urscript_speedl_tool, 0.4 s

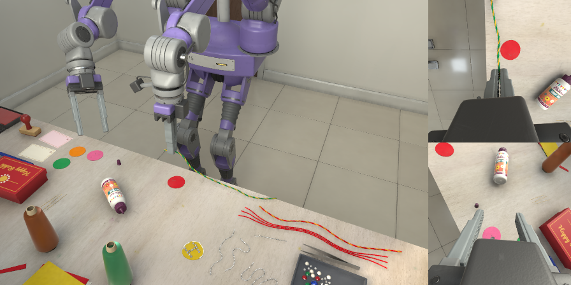R -304 499 692, 21 75 -63, -83 -20 -52, 51. L -97 513 636, -1 100 -4, -31 -4 -95, 2. Camera 598, 1 61 79, 100 -1 0

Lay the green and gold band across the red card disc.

speedl(in_tool([0.000, 0.000, 0.000, 0.00, 0.00, 0.00]), a=5) # right
rq_move(92) # right
speedl(in_tool([-0.179, 0.059, 0.049, -0.03, 0.00, -0.13]), a=5) # left
rq_move(254) # left
